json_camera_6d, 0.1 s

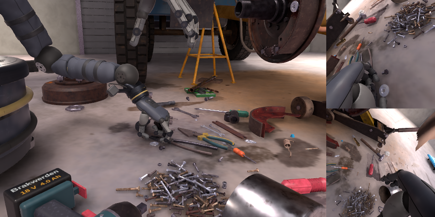R -2 -137 503, -1 96 29, 98 6 -17, 96, tips 15 -12 123, 21 106 124, 4 106 125, -13 107 122, -28 104 102. L -27 103 769, -1 96 29, -90 -14 41, 23, tips 17 -21 106, 17 -73 108, 6 -43 74, -10 -40 66, -21 -39 60. Camera 327, 1 -96 -29
{"right": {"position": [-0.002, -0.137, 0.503], "rotation": [0.178, -0.281, 0.943, 0.984, 0.058, -0.168], "gripper": 0.096, "thumb": [0.015, -0.012, 0.123], "index": [0.021, 0.106, 0.124], "middle": [0.004, 0.106, 0.125], "ring": [-0.013, 0.107, 0.122], "little": [-0.028, 0.104, 0.102]}, "left": {"position": [-0.027, 0.103, 0.769], "rotation": [-0.433, 0.255, -0.865, -0.902, -0.135, 0.411], "gripper": 0.023, "thumb": [0.017, -0.021, 0.106], "index": [0.017, -0.073, 0.108], "middle": [0.006, -0.043, 0.074], "ring": [-0.010, -0.040, 0.066], "little": [-0.021, -0.039, 0.060]}}

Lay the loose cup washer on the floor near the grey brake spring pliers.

{"right": {"position": [-0.002, -0.137, 0.503], "rotation": [0.177, -0.280, 0.943, 0.984, 0.058, -0.168], "gripper": 0.096, "thumb": [0.015, -0.012, 0.123], "index": [0.021, 0.106, 0.124], "middle": [0.004, 0.106, 0.125], "ring": [-0.013, 0.107, 0.122], "little": [-0.028, 0.104, 0.102]}, "left": {"position": [-0.027, 0.114, 0.771], "rotation": [-0.424, 0.257, -0.868, -0.906, -0.134, 0.402], "gripper": 0.023, "thumb": [0.017, -0.021, 0.106], "index": [0.017, -0.073, 0.108], "middle": [0.006, -0.044, 0.075], "ring": [-0.010, -0.040, 0.066], "little": [-0.021, -0.039, 0.060]}}
